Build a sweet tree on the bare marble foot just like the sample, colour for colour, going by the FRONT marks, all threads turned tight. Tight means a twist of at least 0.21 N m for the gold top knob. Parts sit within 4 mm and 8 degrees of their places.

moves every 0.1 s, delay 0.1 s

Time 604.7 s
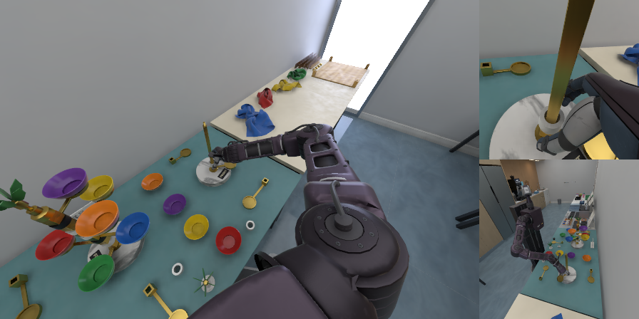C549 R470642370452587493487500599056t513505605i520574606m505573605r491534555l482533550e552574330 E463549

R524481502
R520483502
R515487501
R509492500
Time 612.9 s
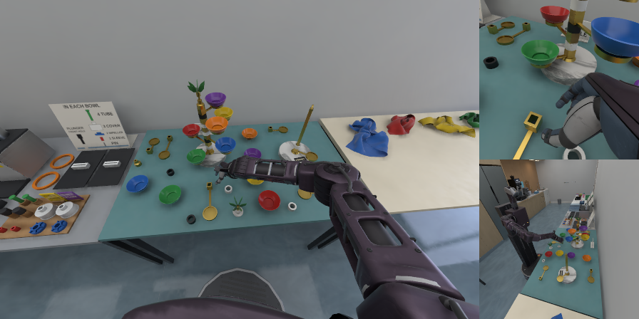C549 R475644348449584483487512598019t513518604i513561605m505537561r492534555l482533550e556579301 E510549

R483526498t500497501i500503501m500500501r500500501l500500501
R482526498
R484522498r500500501
R488519499t500497500
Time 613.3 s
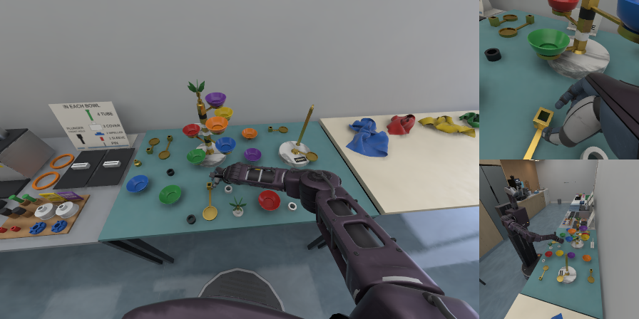C549 R470653348449584482487512598020t513517605i513563606m505536562r492534556l482533550e548585299 E510549

R491514499
R494509499e493510494
R496505499
hold
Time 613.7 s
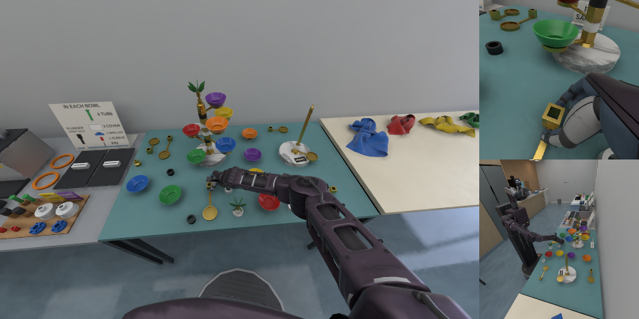C549 R467658347449584483487512598023t513515605i513564606m505536562r492534556l482533550e543589298 E510549

hold
hold
R500500499500500501500t500506500i500494500
hold
Rt500506500i500493500
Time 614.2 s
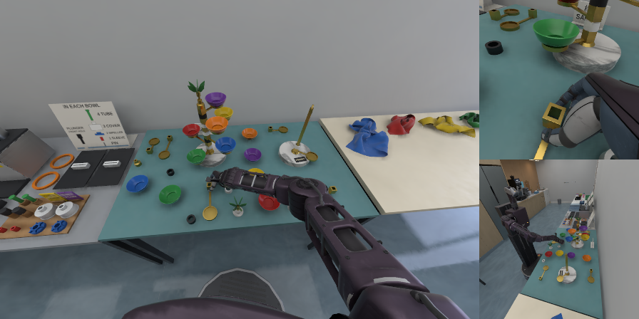C549 R466658348448584483487512598018t513518605i513561606m505536562r492534555l482533550e542591297 E510549

Rt500505500i500493500
Rt500505500i500493500
Rt500505500i500498499
Rt500509497i501488496l501500499
Rt502522492i504475490m500500498r500500498l501500498
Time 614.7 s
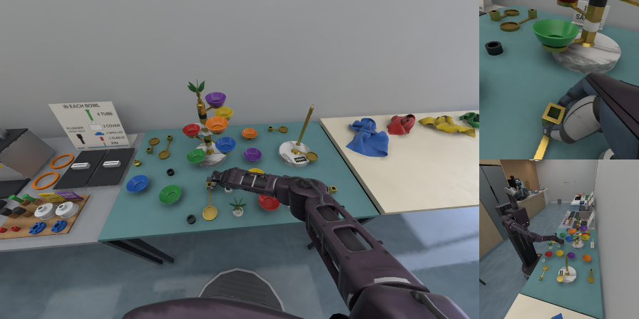C549 R466658348448584483487512598011t513523605i513556606m505536562r492534555l482533550e543591297 E510549

Rt504533484i507465482m500500497
Rt505535483i507465481r500500497l501500498
Rm500500497l501500498
Rr500500498
